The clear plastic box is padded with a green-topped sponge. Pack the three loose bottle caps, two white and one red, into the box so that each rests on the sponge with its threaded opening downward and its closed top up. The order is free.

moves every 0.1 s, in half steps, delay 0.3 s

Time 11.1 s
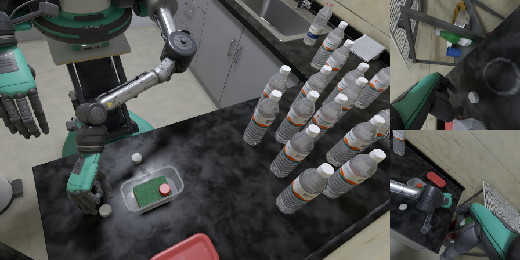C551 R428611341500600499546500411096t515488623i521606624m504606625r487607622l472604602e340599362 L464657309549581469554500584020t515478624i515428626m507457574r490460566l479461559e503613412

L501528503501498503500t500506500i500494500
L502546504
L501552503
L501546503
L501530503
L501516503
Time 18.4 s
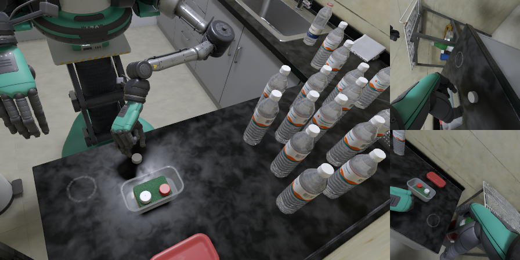C551 R428611341500600499546500411096t515488623i521606624m504606625r487607622l472604602e340599362 L479656351543582462567500574021t515478624i515428626m506457574r490460566l478461560e536617444

L501538503t500506500i500494500
L501552503e497516508
L501548503
L499536502
L499522502
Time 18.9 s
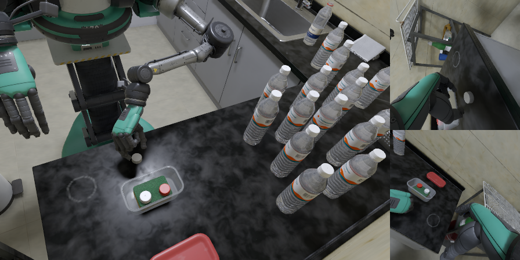C551 R428611341500600499546500411096t515488623i521606624m504606625r487607622l472604602e340599362 L479663351542582462567500574028t515483624i515423626m506457574r490460566l478461560e536619445

L500510500
hold
hold
hold
hold
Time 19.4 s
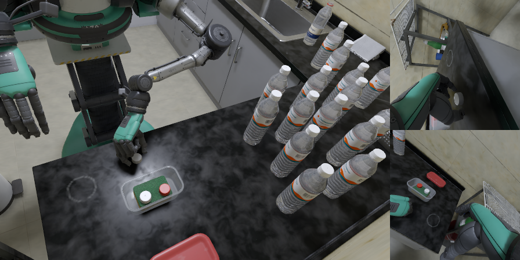C551 R428611341500600499546500411096t515488623i521606624m504606625r487607622l472604602e340599362 L479668352543582462567500574029t515484624i515422626m506457574r490460566l478461560e535621446

Lt500497500i500503500
Lt500491500i500509500
Lt500488500i500512500
Lt500489500i500508500
Lt500497500i500505499l501500499
Lt501495498i501509497m500500497r500500498l501499498
L500498500t501491497i501512496r500500497l501500497
L500486500i501510497m500500497r500500497l501500497
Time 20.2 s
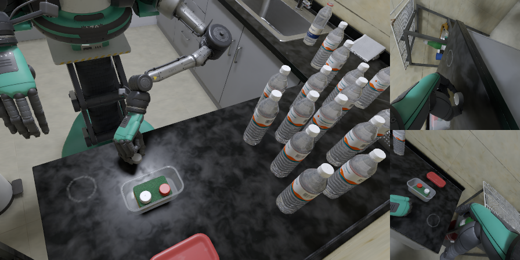C551 R428611341500600499546500411096t515488623i521606624m504606625r487607622l472604602e340599362 L479668352543582461567500574015t515474625i515431626m506457574r490460566l479461559e535621446

L500468500500502500500t501488497i501509498m500500497r500500497
L503444495500510500500m500500497r500500497l501500498
L509430487500518500500m500500497r500500497l500500498
L524428465500524500500
L536438440500526500500t500490498m500500497r500499497l500500498
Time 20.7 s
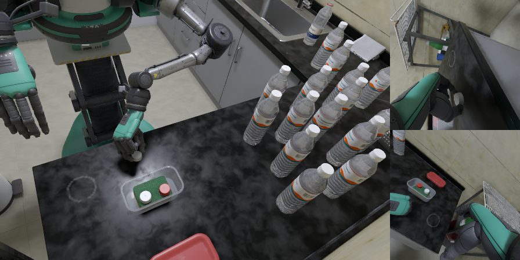C551 R428611341500600499546500411096t515488623i521606624m504606625r487607622l472604602e340599362 L479660351541582459571500571014t515474624i515433625m506456568r490460561l480461555e536619446

L547454421499528502500
L549472415499528502500m500500497r500499498l500499498
L545484424499522502500e486480467
L533490440497518501500m500499498r499499499l500499499e485486468
L520494463
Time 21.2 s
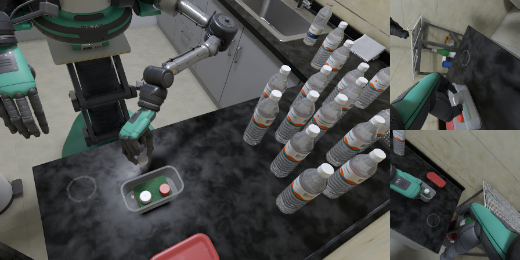C551 R428611341500600499546500411096t515488623i521606624m504606625r487607622l472604602e340599362 L488649336531582452584500554014t515474624i515433625m506456565r490459558l479461553e537609442

L512496479500504500500
Lr500499499l500499499
hold
L499500502498500499500
hold
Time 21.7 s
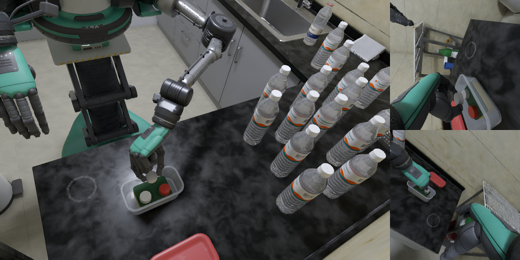C551 R428611341500600499546500411096t515488623i521606624m504606625r487607622l472604602e340599362 L493648326527582450588500547015t515474624i515433625m506455563r490458557l478459551e534607436

hold
L503518502500502500500
L505538503
L506550502503502499500
L502548501502502501500
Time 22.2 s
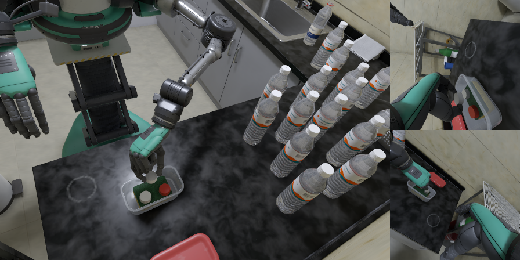C551 R428611341500600499546500411096t515488623i521606624m504606625r487607622l472604602e340599362 L493650326527582449589500546015t515474624i515433625m506455563r490458556l478459551e534608437

L500536500500502500500
L499524502
L500508500
hold
hold
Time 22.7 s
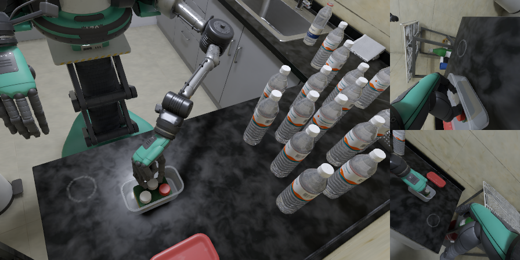C551 R428611341500600499546500411096t515488623i521606624m504606625r487607622l472604602e340599362 L493660327526582449589500545015t515474624i515433625m506455563r490458556l478459551e534612437

hold
Lt501495499i501505499
Lt499500500i500501500
Lt500501500i500499500
Lt500501500i500498500
Lt500501500i500498500
Lt500501500
L499492502
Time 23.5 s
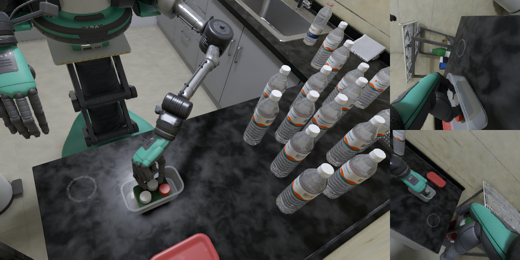C551 R428611341500600499546500411096t515488623i521606624m504606625r487607622l472604602e340599362 L493660327526582449589500545018t515476624i515431625m506455563r490458556l478459551e534613437

L498480503t500501500i500499500m500501505r500500503l500500503
L495460507m500502507r500501504l500501503
L495442511t500501500i500499500m500501507r500500505l501502506
L495426521m500500506r500500504l500501503e515464510
L496420534m500500502r500500503l500500503
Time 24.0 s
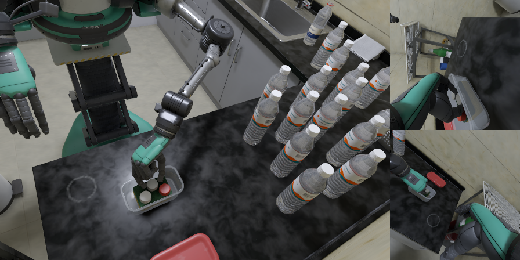C551 R428611341500600499546500411096t515488623i521606624m504606625r487607622l472604602e340599362 L493654327526582449589500545019t515477624i515429625m506457569r490458559l478460554e534611438

L501424552m500500502r500500502l500500502
L509440569m500499502r500500502
L514456579502500501500l501500501
L515470581r500501501l501500501
L514480572r500501501
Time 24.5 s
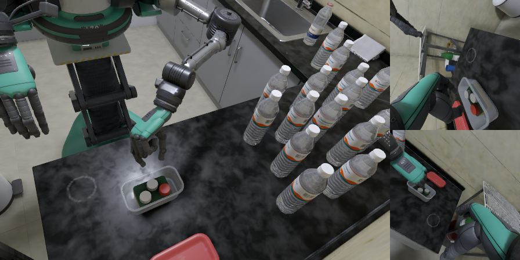C551 R428611341500600500546500411096t515488623i521606624m504606625r487607622l472604602e340599362 L493637339526582449589500545020t515477624i515429625m506457573r490458564l478461558e540603445

L512488554l500500501
L506492533r500501501
hold
hold
L500500500
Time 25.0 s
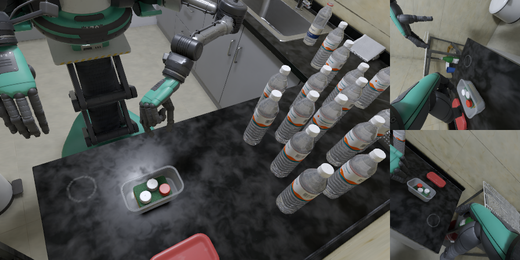C551 R428611341500600499546500411096t515488623i521606624m504606625r487607622l472604602e340599362 L496632353526582449589500545020t515477624i515429625m506456574r490460565l478461559e545602459

hold
hold
hold
hold
hold
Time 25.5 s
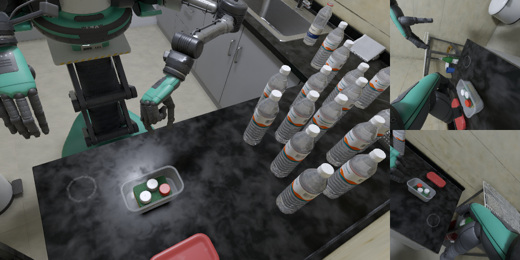C551 R428611341500600499546500411096t515488623i521606624m504606625r487607622l472604602e340599362 L496632354526582449589500545020t515477624i515429625m506456574r490460566l478460559e545602459

hold
hold
hold
hold
hold
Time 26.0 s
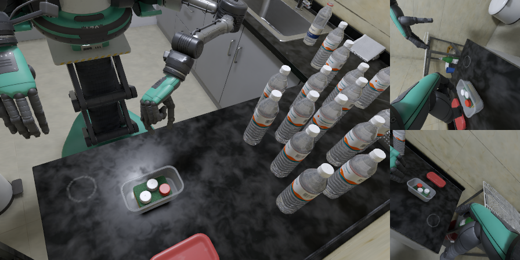C551 R428611341500600499546500411096t515488623i521606624m504606625r487607622l472604602e340599362 L496632353526582449589500545020t515477624i515429625m506456574r490460566l478460559e545602459

done
